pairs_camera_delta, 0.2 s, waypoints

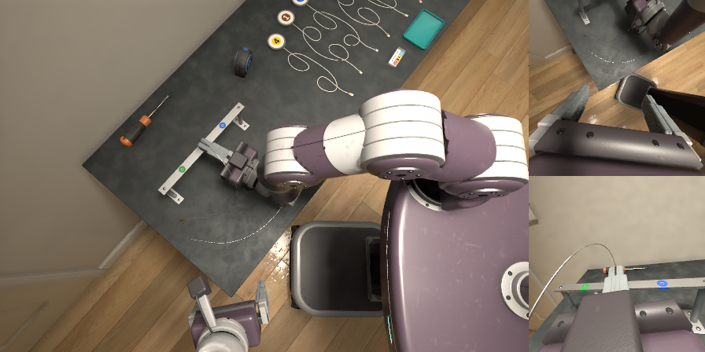R -143 -74 803, -87 -49 9, 49 -84 21, 1. L -55 218 601, 1 -13 99, 98 -21 -4, 94. Camera 1719, 1 -23 -97

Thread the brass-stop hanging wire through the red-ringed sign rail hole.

R: position x=+0 y=+2 z=+9 rotation rx=+0.1 ry=+0.0 rz=-0.1 grip=+4 | L: position x=+0 y=+0 z=+0
